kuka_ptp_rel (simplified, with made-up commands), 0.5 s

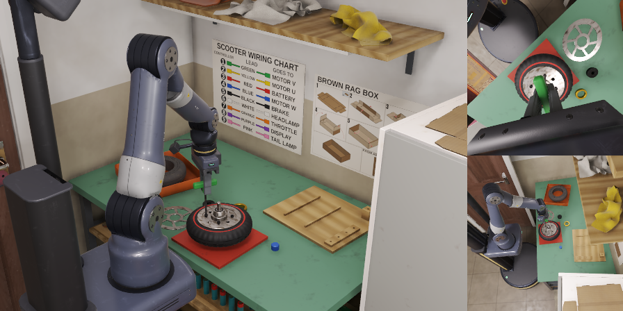R joints -21 25 107 0 48 -136, 395 131 183, 0 0 -100, 39 92 0, 15. Torso joints 552. Base. Camera -595 -1011 1060, 62 64 -45, 72 -70 -1

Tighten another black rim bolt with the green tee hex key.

PTP_REL {A1 -0.14, A2 -0.18, A3 0.43, A4 -0.30, A5 -0.18, A6 56.35}
GRIP(0.0)
